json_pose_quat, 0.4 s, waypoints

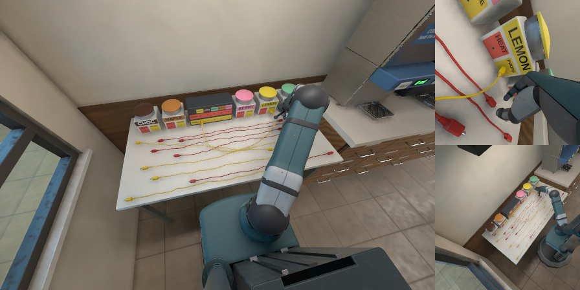R 620 -425 46, -7 -44 -90, 100 -9 -3, 11, tips 15 28 124, 15 66 125, 6 43 74. Base. Head -12 55. Camera 11 158 733, 56 -12 -82, -21 -98 0
{"arm": {"position": [0.620, -0.425, 0.046], "rotation": [0.141, 0.716, 0.660, -0.177], "gripper": 0.011, "thumb": [0.015, 0.028, 0.124], "index": [0.015, 0.066, 0.125], "middle": [0.006, 0.043, 0.074]}, "base": [0.000, 0.000, 0.000], "head": [-0.211, 0.959]}

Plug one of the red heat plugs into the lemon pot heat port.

{"arm": {"position": [0.621, -0.415, 0.014], "rotation": [0.138, 0.710, 0.667, -0.179], "thumb": [0.016, 0.028, 0.125], "index": [0.015, 0.066, 0.126]}, "head": [-0.208, 0.957]}
